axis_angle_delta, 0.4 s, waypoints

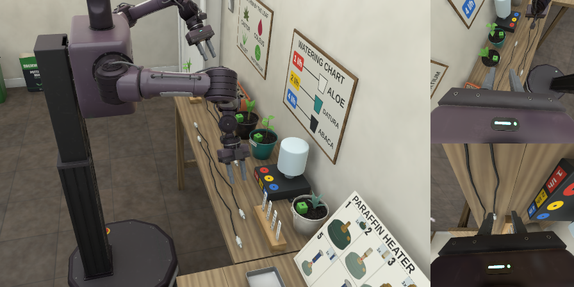R 466 -241 77, 8 -49 -87, 98 18 -1, 40. L 472 240 356, 31 -57 -76, -94 -31 -15, 30. Base. Camera 81 -1251 1000, 23 78 -58, 97 -26 3

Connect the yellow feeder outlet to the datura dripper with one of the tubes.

right position: -1.4 9.9 1.4; rotation: 0.20 0.06 0.98 11.1
left position: 1.7 5.4 -9.3; rotation: 0.93 0.17 -0.31 28.9
base: 0.0 0.0 0.0
